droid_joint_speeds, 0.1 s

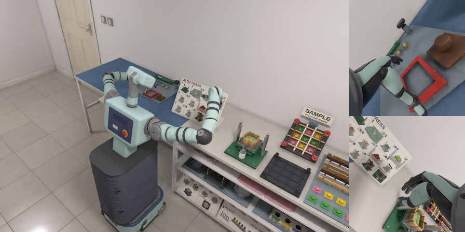R joints -7 106 52 105 129 -95 50, 461 -407 308, 0 0 -100, 100 8 0, 17, tips 13 24 105, 20 54 105, 5 54 105. L joints 79 81 -74 92 81 -56 57, 626 378 50, 0 7 -100, -100 -1 0, 81, tips 13 28 91, 18 -107 93, 3 -108 93. Torso joints 160. Base. Camera -742 -1005 1240, 62 49 -61, 64 -77 3

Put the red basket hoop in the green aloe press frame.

[0.01, 0.03, 0.00, 0.01, 0.01, 0.01, 0.03, 0.78, 0.000, 0.000, 0.000, 0.000, 0.000, 0.000, 0.000, 0.000, 0.000, 0.00, -0.04, 0.00, -0.04, -0.01, 0.01, -0.01, 0.00, 0.000, 0.000, 0.000, 0.000, 0.000, 0.000, 0.000, 0.000, 0.000, 0.000, 0.000, 0.000, 0.00]
